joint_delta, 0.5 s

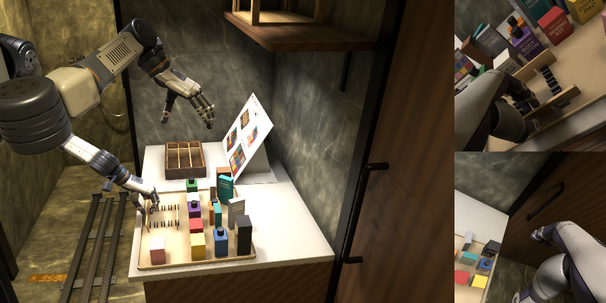R joints 92 4 -79 84 -126 93 -104, 587 91 447, 0 0 -100, 100 0 0, 96, tips 15 -12 123, 21 106 124, 4 106 125, -13 107 122, -28 104 102. L joints -15 29 -25 113 -14 -59 55, 402 231 42, 7 2 -100, -97 -22 -7, 13, tips 15 -33 124, 24 -61 125, 6 -61 125, -10 -40 67, -22 -39 60. Torso joints 906. Base. Camera 743 -685 772, -6 88 -47, 100 8 1

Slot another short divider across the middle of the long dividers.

L500500500500500500500487t500492500i500506500m500503500r500500500l500500500
